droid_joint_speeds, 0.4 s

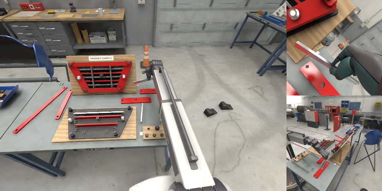R joints -3 90 227 7 -53 -12, 861 80 124, 1 -1 -100, 97 22 0, 0, tips 15 38 121, 16 58 121, 7 31 72, -8 29 66, -17 31 57. Torso joints 695. Base. Head -3 47. Camera 34 167 803, 68 -4 -73, -5 -100 0

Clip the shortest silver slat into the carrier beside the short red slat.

[-0.37, -0.03, -0.175, -0.38, 0.03, 0.61, 1.00, 0.000, 0.000, 0.000, 0.000, 0.000, 0.000, 0.000, 0.000, 0.000, 0.000, 0.000, 0.000, 0.000, 0.000, 0.000, 0.000, 0.000, 0.000, 0.000, 0.00, 0.00]
